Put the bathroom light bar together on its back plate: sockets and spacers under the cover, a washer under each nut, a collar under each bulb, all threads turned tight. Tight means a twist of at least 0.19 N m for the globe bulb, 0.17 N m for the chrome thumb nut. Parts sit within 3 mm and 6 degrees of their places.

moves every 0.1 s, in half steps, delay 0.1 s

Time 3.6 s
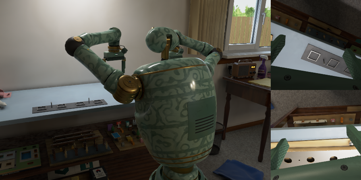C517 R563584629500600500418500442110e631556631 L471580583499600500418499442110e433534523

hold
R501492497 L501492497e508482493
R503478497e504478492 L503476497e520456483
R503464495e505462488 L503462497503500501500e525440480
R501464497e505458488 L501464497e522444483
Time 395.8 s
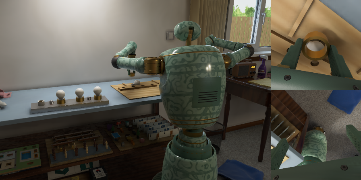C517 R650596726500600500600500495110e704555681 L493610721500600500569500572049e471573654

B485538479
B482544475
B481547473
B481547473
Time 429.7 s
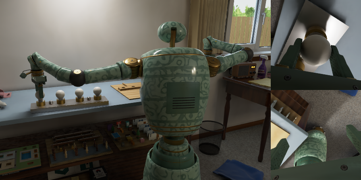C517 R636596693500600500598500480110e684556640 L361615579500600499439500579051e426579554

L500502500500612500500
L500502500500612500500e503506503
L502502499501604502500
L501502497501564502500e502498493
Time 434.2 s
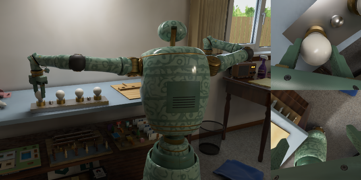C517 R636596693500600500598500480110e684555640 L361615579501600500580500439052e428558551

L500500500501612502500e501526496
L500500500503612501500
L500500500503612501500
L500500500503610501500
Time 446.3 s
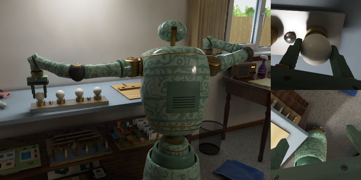C517 R636596693500600500598500480110e684555640 L361617579501600499400501491052e426572552

L502502499502616499500e497518505
L500502500502614499500
L500502500502588499500
L502502499502564499500
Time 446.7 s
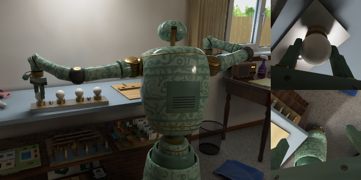C517 R636596693500600500598500480110e684555640 L361617579501600498429502570052e426576553

L502502499502552499500e501516502
L502502499502550499500
L502502499502550499500
L502502499502550499500
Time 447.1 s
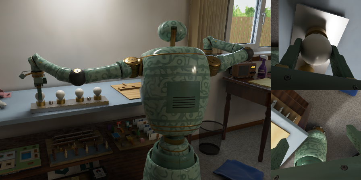C517 R636596693500600500598500480110e684555640 L361617579500600498465501594052e426578553

L500502500502550499500
L500502500502550499500
L500502500502550499500e498512507
L502502499502548499500
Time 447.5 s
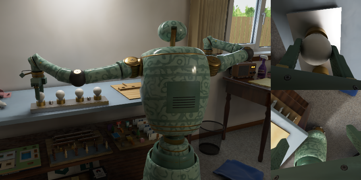C517 R636596693500600500598500480110e684555640 L361617579500600499502501600052e426579554

L502502499502536499500
L500500500500486500500
hold
hold
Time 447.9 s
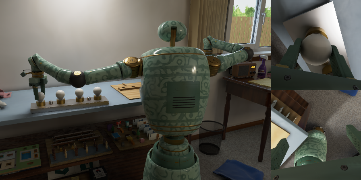C517 R636596693500600500598500480110e684555640 L361617579499600498518502598052e426580554

hold
hold
L500500500502496499513
hold
hold
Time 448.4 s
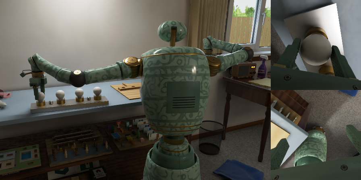C517 R636596693500600500598500480110e684555640 L361617579499600498514502599057e426580554

hold
hold
hold
L499484498
L499464498
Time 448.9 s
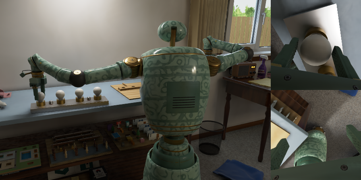C517 R636596693500600500598500480110e684555640 L361617579500600499512501599065e426580554

L501436497
L503418495e494452506
L511420480e503446489
L520430462e515448468
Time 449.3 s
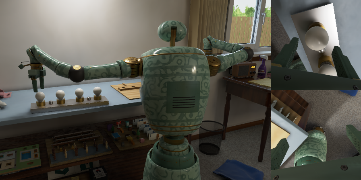C517 R636596693500600500598500480110e684555640 L361603578500600499512501599065e425573555

L528446441e528450447
L533462431e537454438
L526476444e533464452
L515486468e523478472
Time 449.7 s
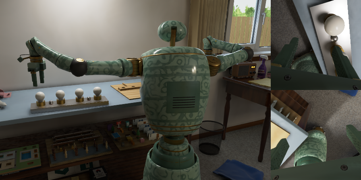C517 R636596692500600500598500480110e684555640 L366593568499600499512501599065e430563545

L507494487
hold
L501500497
hold
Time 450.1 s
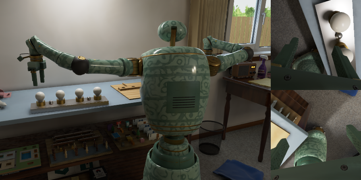C517 R636596692500600500598500480110e684555640 L368591564500600499512501599065e433560541

hold
hold
hold
hold
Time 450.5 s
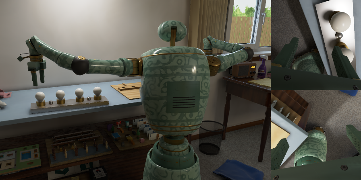C517 R636596693500600500598500480110e684555640 L368591563500600499512501599065e433560541

hold
hold
hold
hold
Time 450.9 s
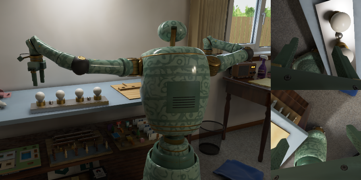C517 R636596693500600500598500480110e684555640 L368591564500600499512501599065e433560541

done
